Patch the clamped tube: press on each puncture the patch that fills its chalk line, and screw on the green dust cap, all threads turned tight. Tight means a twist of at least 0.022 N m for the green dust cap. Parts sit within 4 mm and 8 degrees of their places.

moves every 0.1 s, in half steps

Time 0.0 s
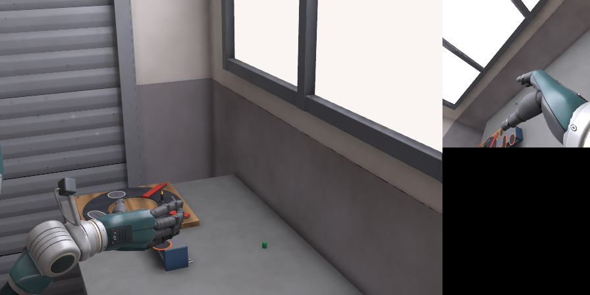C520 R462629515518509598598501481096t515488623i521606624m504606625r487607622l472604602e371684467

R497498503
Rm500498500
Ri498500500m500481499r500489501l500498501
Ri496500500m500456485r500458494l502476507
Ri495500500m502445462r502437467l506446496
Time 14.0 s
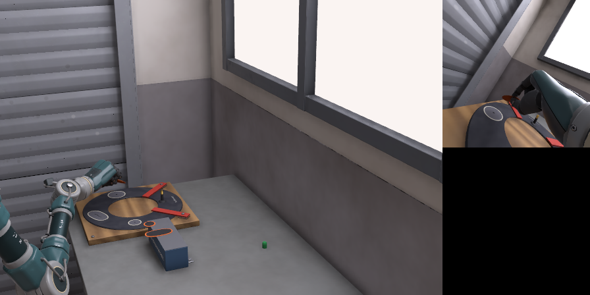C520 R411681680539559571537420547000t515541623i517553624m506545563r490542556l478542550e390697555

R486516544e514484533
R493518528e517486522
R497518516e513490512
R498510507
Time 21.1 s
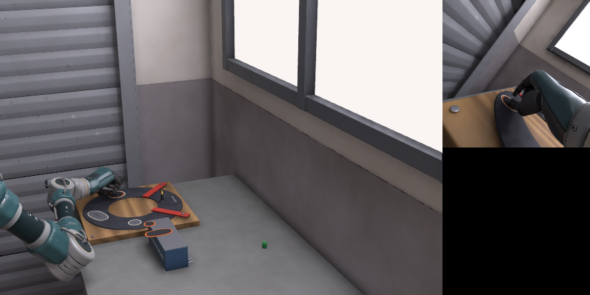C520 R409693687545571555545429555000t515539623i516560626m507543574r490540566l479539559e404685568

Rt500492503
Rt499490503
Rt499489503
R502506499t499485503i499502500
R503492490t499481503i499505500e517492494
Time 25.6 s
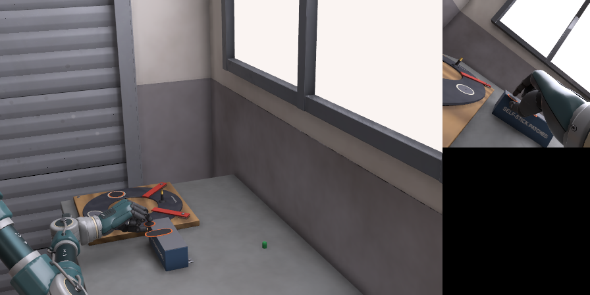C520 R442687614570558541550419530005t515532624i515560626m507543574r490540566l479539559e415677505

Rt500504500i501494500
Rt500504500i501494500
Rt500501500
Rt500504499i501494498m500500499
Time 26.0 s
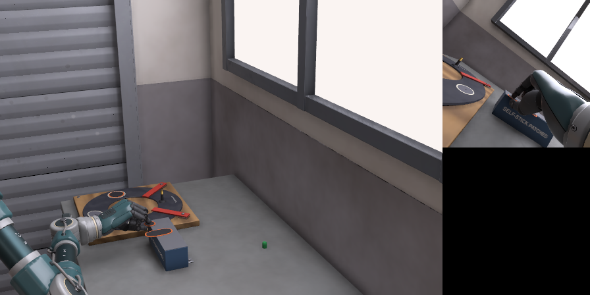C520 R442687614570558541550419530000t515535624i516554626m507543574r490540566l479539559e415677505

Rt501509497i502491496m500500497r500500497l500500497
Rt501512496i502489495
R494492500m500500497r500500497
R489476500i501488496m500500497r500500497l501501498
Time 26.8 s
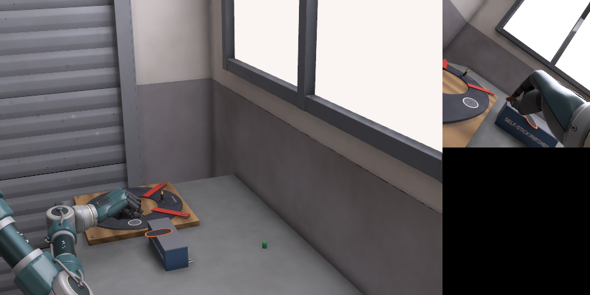C520 R437680620563561548550421534000t515539623i517551625m507544567r491540559l479540554e417676508

R469504565500474511500m500500497r499501497l500500498e516496532
R475512558501478508500e510500528
R479514546501482508500
R484516538500484506500i502491496m500501498r500501499l500501499
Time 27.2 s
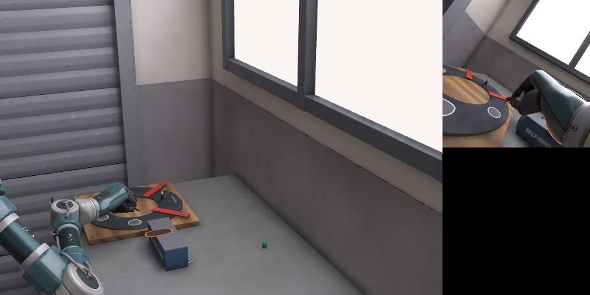C520 R431682632551565557549424543000t515539623i517551625m507544564r490541557l479540552e420676514

R492516529500488504500
R498518518
R500512511501498502500r500502499
hold
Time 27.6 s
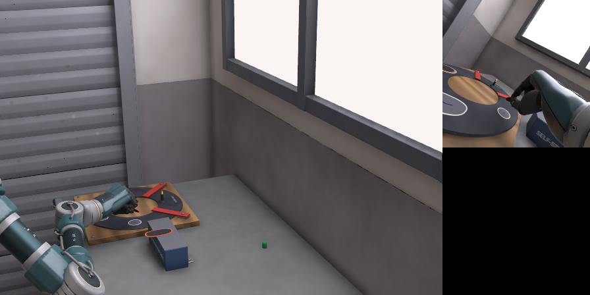C520 R430685636546566559549425545000t515540623i517551625m507545563r490542556l478541551e420677516

hold
hold
R498504501503502501500
R498508501503504503500
R498510501504506505500t502508498
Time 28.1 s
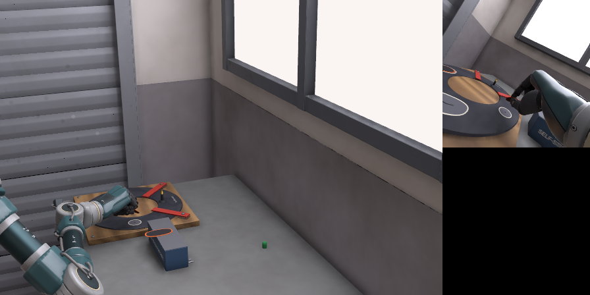C520 R430686636546566560550425544000t515540623i517551625m507545563r490543556l478541551e419678516

R498510501504506505500
R501512502503506503500
R501512502
R499514503501502502500
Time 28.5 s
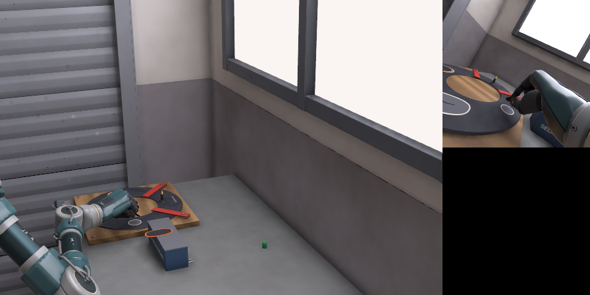C520 R431689637546566560554426540000t515540623i517551625m507545563r490543556l478541551e417680517

R498514501
R498514501e502498499
R498512501
hold
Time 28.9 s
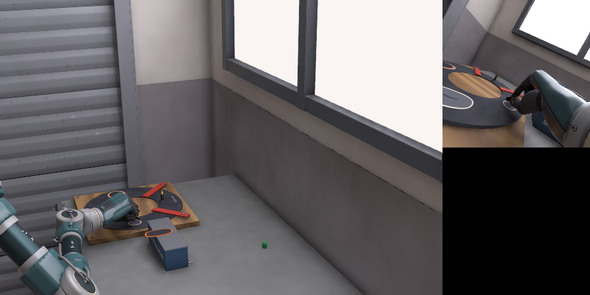C520 R431691637546566560555426540000t515540623i517551625m507545563r490543556l478541551e417681517

hold
hold
Rt501504499i500495498
R498500501t500501500i500499500
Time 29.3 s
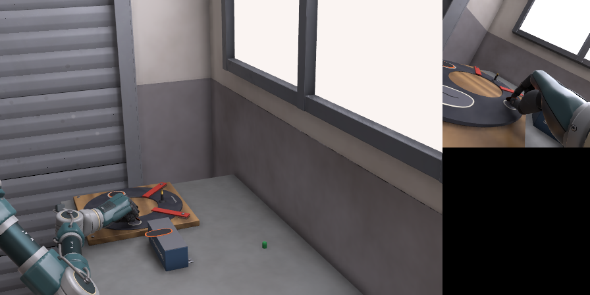C520 R431692637546566559555426540000t515540623i517552625m507545563r490543556l478541551e417681517

Rt500499500i500501500
Rt500498500i500501500
Rt500497500i500502500
Rt500497500i500502500
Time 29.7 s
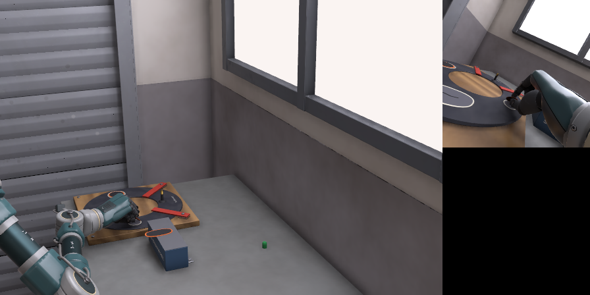C520 R431692637546566560555426540000t515537624i517554625m507545562r490543556l478541551e417681517

Ri500504500m500500501r500499501l500500501
Ri499504500m500499505r500498504
Ri499504500m500497506l501498505
Rt500499501m500499507r500499506l500499503
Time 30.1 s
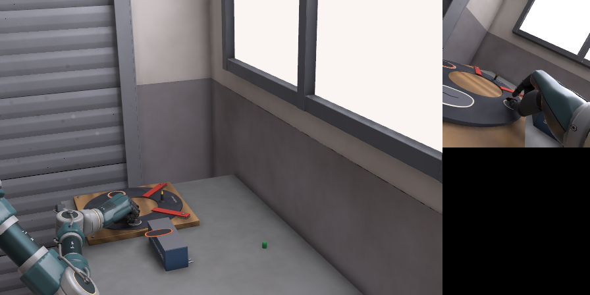C520 R431692637546566559555426540000t515536624i516558625m507543567r490541559l478541553e417681517

Rm500500504l501498504
Rm500500502r500500502l501498503
R492498495m500500502r500500502l501499503
R482498481m500500502r500500502
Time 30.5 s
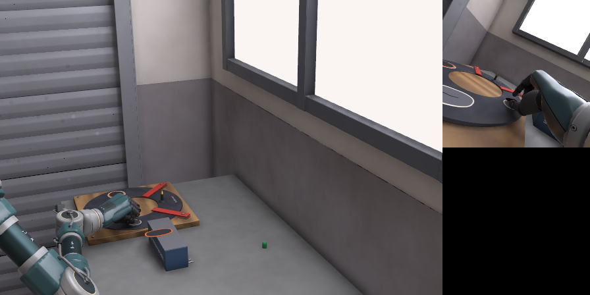C520 R430692636546566559555426540001t515534625i516559625m507543571r490541563l479538558e416681517

R478498474m500500502
R478498476m499501502r500500502l500500501
R486498486
R492500495m500501501r500499501
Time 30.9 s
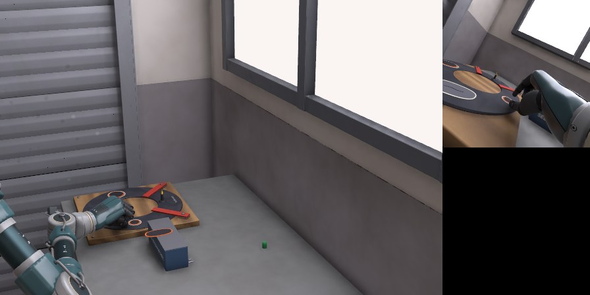C520 R427691631546566560555426540002t515534625i516559625m506543574r490541566l479539559e415681513

hold
hold
R498498501
R501494504497496499500
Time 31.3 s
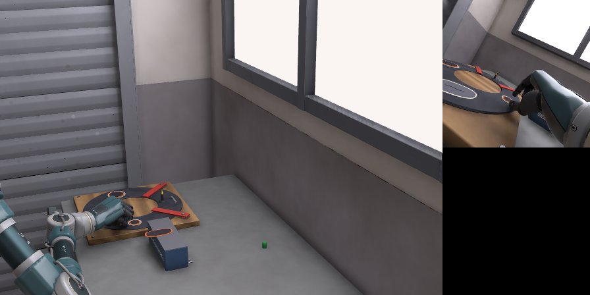C520 R427691631546566560555426540002t515534625i516559625m506544574r490540566l479539559e414681513

R506488511492492496500
R512486515487490494500
R516488520485486493500
R516492520486486492500
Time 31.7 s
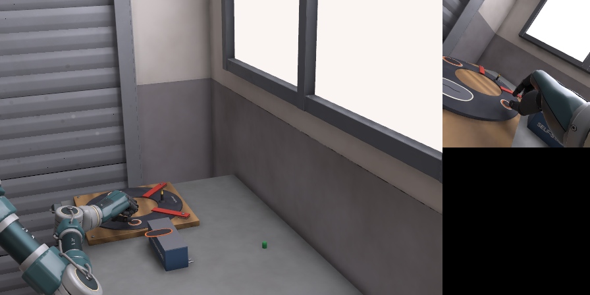C520 R430689635544569557548428551002t515534625i516559625m506544574r490540566l479539559e419677514

R513496519489488493500
R510502515492492496500
R509510512e512490508
R503514507
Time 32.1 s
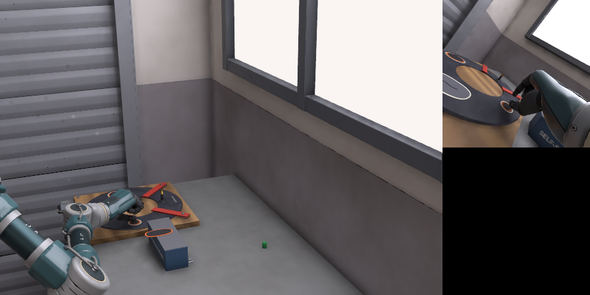C520 R432691637543571556543429556002t515534625i516559625m506544574r490540566l479539559e423674516

R496512501
R495510498
R497510497
R497510499t500498500
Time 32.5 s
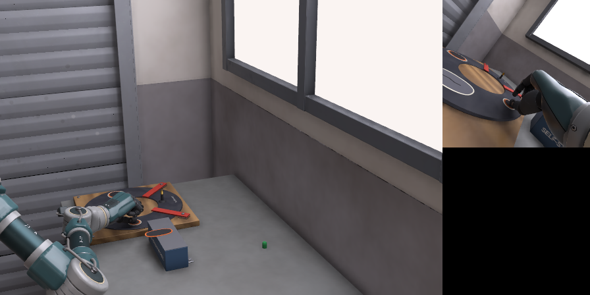C520 R432692637543571556543429556000t515538624i516559625m506544574r490540566l479539559e422674515

R498512501
Rt500495501
Rt500493502
Rt499491502
Rt499490502
Rt499489502
R499500498t500482503i499505500
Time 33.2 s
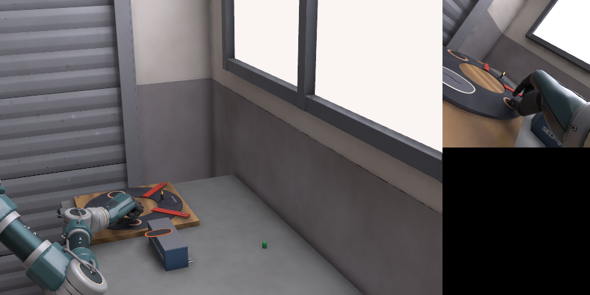C520 R431693637543571556543429556000t515539623i516560625m506544574r490540566l479539559e422675515

R497484493497502499500t500481503
R493470486499510498500t499480503
R490462480500522496500t498483502
R489460476502530495500t499491500
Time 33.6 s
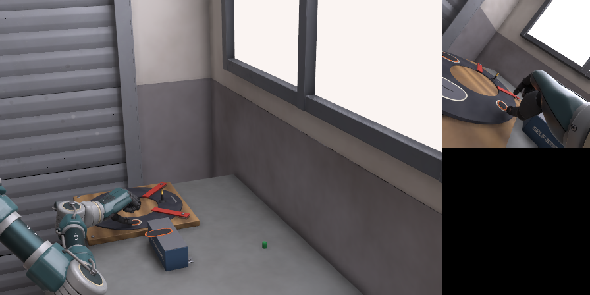C520 R431687633550570552548428551021t515518626i515564625m507544574r490540566l479539559e421675515

R492460473502534493500t500506499e486522526
R494466468502536493500t501511499e484522527
R498472460502538493500e481524524
R498480456502538493500
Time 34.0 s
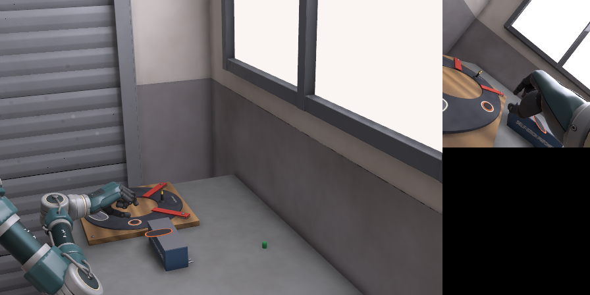C520 R432680625564567538556426536012t515527625i515564625m507544574r490540566l479539559e418680520

R500486455504536492500t500502500
R502492454504536492500
R504496454502538493500
R504498454502536493500
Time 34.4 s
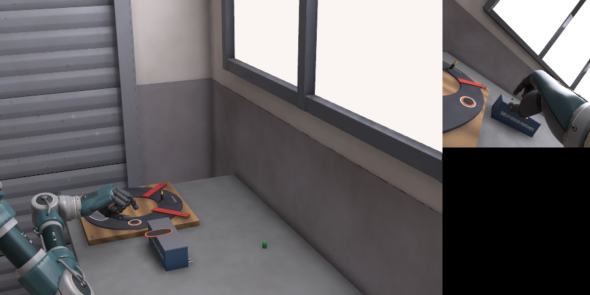C520 R433679616573563524560423522011t515528625i515564625m507544574r490540566l479539559e413685523

R503500456502534493500e465528509
R504500460502532493500e455532504
R502500465500528496500e450534504
R501500470500524496500e458526503
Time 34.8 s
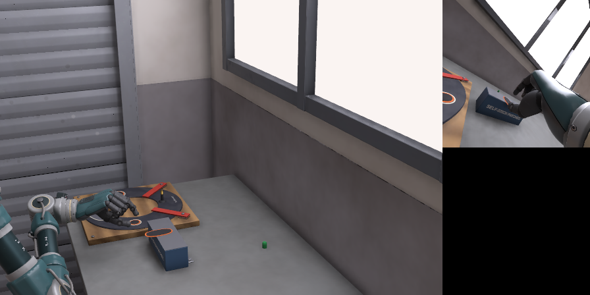C520 R434679606580560506560420506010t515528625i515564625m507544574r490540566l479539559e404691524

R502500476500520496500e467520504
R501500480500514496500e473514497
R501500480e478510487
R498500484e485506482
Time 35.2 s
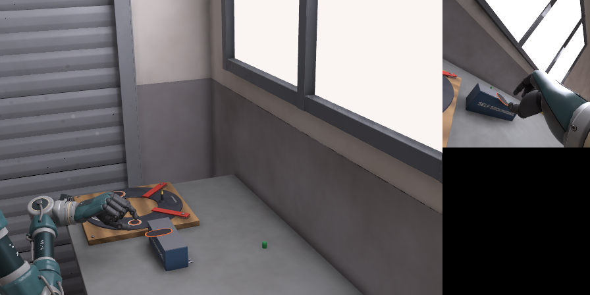C520 R435679602581559500559419501010t515528625i515564625m507544574r490540566l479539559e398695523

R499498492
hold
hold
hold
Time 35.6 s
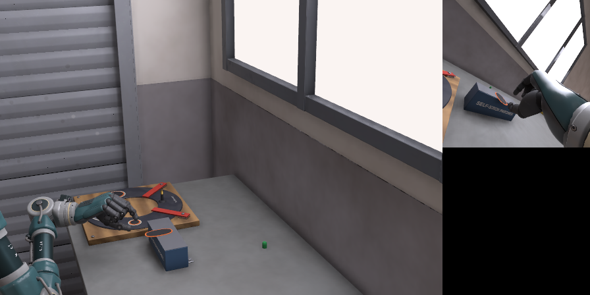C520 R435678600581559500559419501010t515528625i515564625m507544574r490540566l479539559e398695522

R506516500e486506490
R518532497e472510483
R528538496500502500500
R531530497
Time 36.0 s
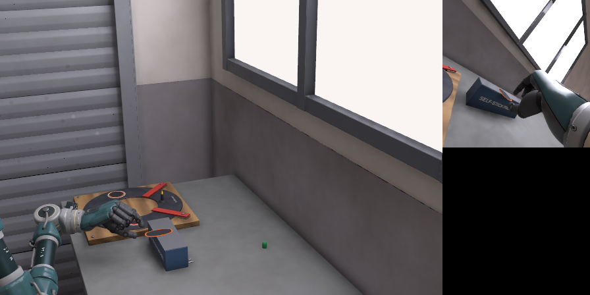C520 R440684600581558499559419500010t515528625i515564625m507544574r490540566l479539559e394696520

R532520499
R530510500
R523502500
R517500500
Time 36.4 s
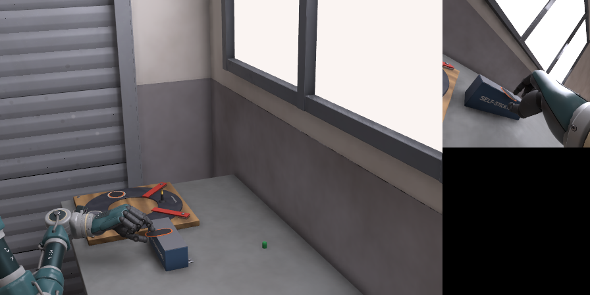C520 R446686600581558499558419500010t515528625i515564625m507544574r490540566l479539559e396695518

R509500501
hold
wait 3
Rt499504500i500497500
Rt499506500i500495500
